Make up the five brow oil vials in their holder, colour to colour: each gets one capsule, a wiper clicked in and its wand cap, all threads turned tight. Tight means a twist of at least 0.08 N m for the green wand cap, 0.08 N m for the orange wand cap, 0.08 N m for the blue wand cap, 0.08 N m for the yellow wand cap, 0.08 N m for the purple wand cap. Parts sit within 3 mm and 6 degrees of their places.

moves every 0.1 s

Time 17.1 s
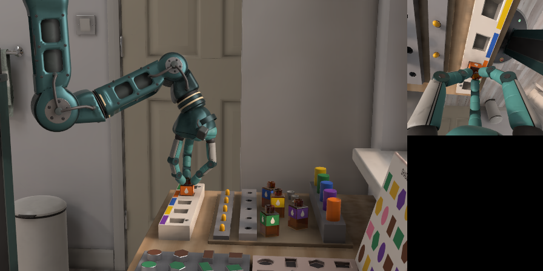C511 R492588582487599498407488534014t500486651i514508652m487508651e423546567

hold
Rt500503499i495497498m504497498
Rt500501499i498499499m501499499
Rt500499500i501500500m499500500
Rt500498500i501501500m499501500
Rt500498500i502501500m498501500
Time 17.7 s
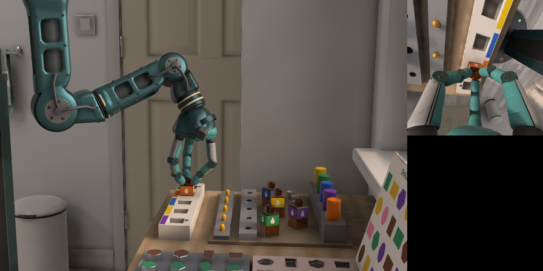C511 R492588582487599498407488534018t500484651i516509652m485509651e423546567

Rt500497500i502501500m498501500
Rt500497500i503502500m497502500
Rt500496500
Rt500496501i502501500m497502501
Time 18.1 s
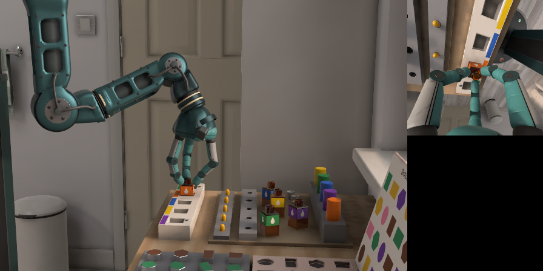C511 R492588582487599498407488534025t500480651i518511652m482510651e423546567

Ri502501500
Rt500498501m498501501
hold
R501498500
R503489500
